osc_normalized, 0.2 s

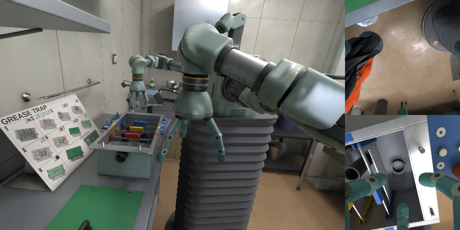R 454 -190 206, 0 0 -100, -81 -59 0, 51, tips 0 -33 146, 29 17 146, -29 17 146. L 284 409 276, 0 0 -100, 0 -100 0, 142, tips 0 82 147, 71 -41 147, -71 -41 147. Base. Camera 382 790 492, -13 -94 -32, -99 11 7

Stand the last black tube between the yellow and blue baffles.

[-0.071, -0.287, -0.018, 0.003, -0.003, -0.203, 0.28, 0.000, 0.000, 0.000, 0.000, 0.000, 0.000, 0.000, 0.000, 0.000, 0.000, 0.000, 0.000, 0.000, 0.000, 0.000, -1.00, 0.000, 0.000, 0.000, 0.000, 0.000, 0.000, 0.000, 0.000, 0.000, 0.000, 0.000, 0.000]
